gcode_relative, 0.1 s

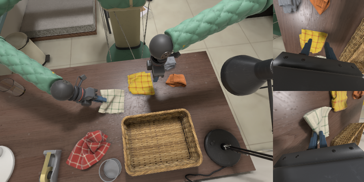R 739 -146 54, 0 64 -77, 0 77 64, 9. L 659 129 132, 0 0 -100, 100 0 0, 43. Base. Camera 997 16 740, -40 2 -92, 9 100 -1

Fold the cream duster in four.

T1 G91 G1 X0.1 Y-4.5 Z-7.9 A1.3 B0.1 C0.0 S4.4
